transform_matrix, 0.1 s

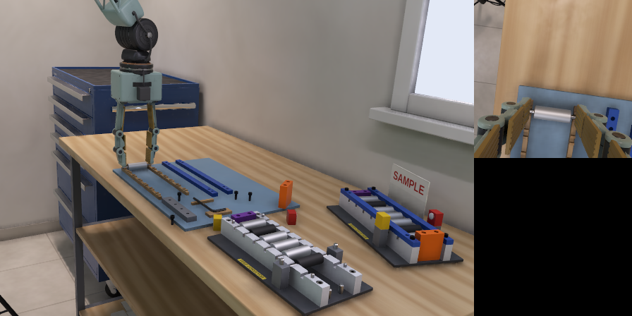R 922 274 49, 0 0 -100, 100 -1 0, 69. Base. Camera 421 -951 429, 55 79 -27, 83 -56 6
matrix: 0.007 1.000 -0.003 0.922 1.000 -0.007 0.003 0.274 0.003 -0.003 -1.000 0.049; gripper: 0.069
base: 0.000 0.000 0.000

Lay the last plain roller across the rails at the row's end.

matrix: 0.007 1.000 -0.003 0.923 1.000 -0.007 0.003 0.274 0.003 -0.003 -1.000 0.049; gripper: 0.044
